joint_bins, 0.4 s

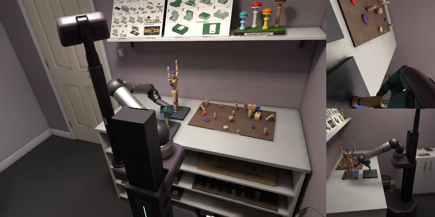R joints -66 63 -57 84 9 89 78, 429 125 92, -53 -17 -83, 19 -98 8, 4, tips 11 34 123, 16 62 125, 7 45 63, -10 43 56, -22 41 51. Torso joints 645. Base. Camera -644 -399 859, 77 39 -50, 39 -91 -10

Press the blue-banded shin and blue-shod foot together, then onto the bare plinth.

128 131 130 127 129 126 130 0 128 128 128 128 128 128 128 128 128 128 128 128 128 128 128 128 128 128 128
